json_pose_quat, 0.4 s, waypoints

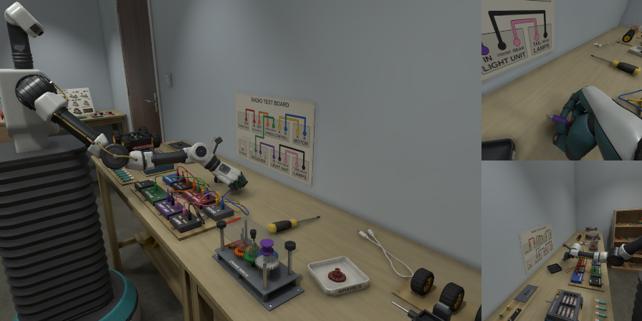R 642 -498 23, 49 17 -85, 34 -94 0, 0, tips 18 35 106, 19 56 108, 7 43 65, -9 41 57, -21 41 52. Base. Camera -47 -1521 533, 54 79 -31, 82 -57 -3
{"arm": {"position": [0.642, -0.498, 0.023], "rotation": [0.044, -0.949, -0.164, -0.266], "gripper": 0.000, "thumb": [0.018, 0.035, 0.106], "index": [0.019, 0.056, 0.108], "middle": [0.007, 0.043, 0.065], "ring": [-0.009, 0.041, 0.057], "little": [-0.021, 0.041, 0.052]}, "base": [0.000, 0.000, 0.000]}

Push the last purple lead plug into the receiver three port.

{"arm": {"position": [0.642, -0.498, 0.041], "rotation": [0.042, -0.951, -0.158, -0.263], "thumb": [0.019, 0.046, 0.100], "index": [0.021, 0.045, 0.102], "middle": [0.007, 0.044, 0.063], "ring": [-0.010, 0.043, 0.056]}}
